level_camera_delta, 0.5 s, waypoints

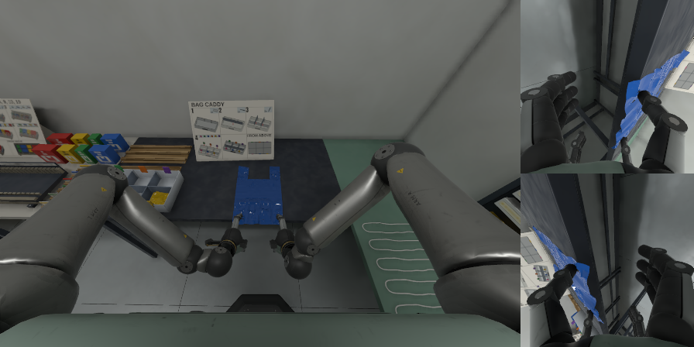R 77 698 297, -13 69 71, -1 72 -69, 91, tips 0 -56 145, 23 53 147, 0 52 147, -23 53 147. L -84 698 299, 14 70 70, 1 -71 70, 92, tips 0 57 145, 23 -53 147, 0 -53 147, -23 -53 146. Base. Head 0 49. Camera 1431, 0 75 66, 100 0 0

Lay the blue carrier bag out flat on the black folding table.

R504486516498500500491t500502501i500491500m500492500r500491500 L503486516499500500490t500498500i500509500m500509500r500509500 B500500500
